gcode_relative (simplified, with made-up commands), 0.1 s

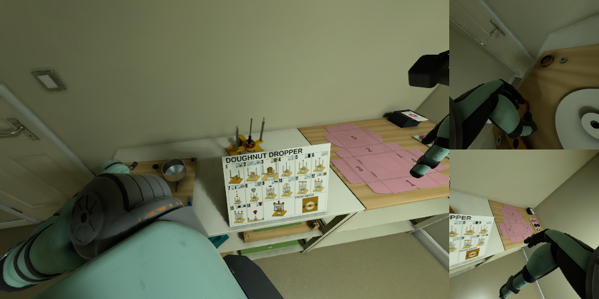R 405 10 482, 0 0 -100, 100 0 0, 81, tips 13 -10 103, 18 89 104, 3 90 105. L -101 693 63, 0 5 -100, 61 -79 -4, 11, tips 14 -23 90, 14 -56 92, 5 -36 62. Base. Head 52 41. Camera 69 69 656, 42 59 -69, 79 -61 -4

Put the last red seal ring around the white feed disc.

T2 G91 G1 X-14.5 Y-1.0 Z-6.5 A-0.3 B0.4 C2.8 S10.7
